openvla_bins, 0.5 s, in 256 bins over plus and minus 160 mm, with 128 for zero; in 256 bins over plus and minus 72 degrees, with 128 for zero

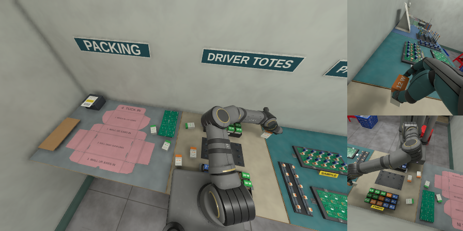R 589 92 736, 21 26 94, 88 38 -30, 22, tips 13 15 105, 12 63 106, 5 36 59. Base. Camera 752, 0 -62 -78

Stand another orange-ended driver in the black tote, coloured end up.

127 166 91 132 125 122 22 128 128 128 128 128 128 128 128 128 128 128 128
